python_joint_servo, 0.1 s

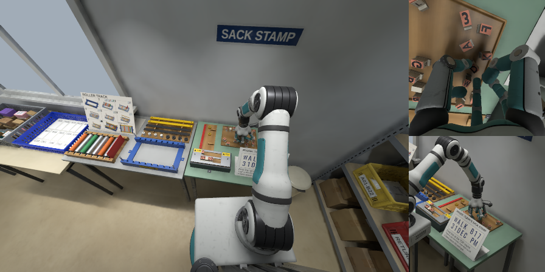R joints 8 47 94 -13 45 -130, 605 -113 57, -9 -15 -98, -67 74 -5, 28, tips 0 -29 147, 26 -9 109, 11 15 146, -11 15 147, -26 -8 108. Torso joints 731. Base. Camera 19 184 851, 62 -2 -78, -3 -100 0
arm.servo_j([0.132, 0.814, 1.634, -0.236, 0.781, -2.261])
arm.gripper.move(0.028)
arm.move_thumb(0.000, -0.029, 0.147)
arm.move_index(0.026, -0.009, 0.109)
arm.move_middle(0.011, 0.015, 0.146)
arm.move_ring(-0.011, 0.015, 0.147)
arm.move_little(-0.026, -0.008, 0.108)
torso.move(0.731)
base.move(0.000, 0.000, 0.000)

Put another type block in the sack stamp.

arm.servo_j([0.131, 0.821, 1.632, -0.237, 0.777, -2.259])
arm.move_middle(0.011, 0.015, 0.147)
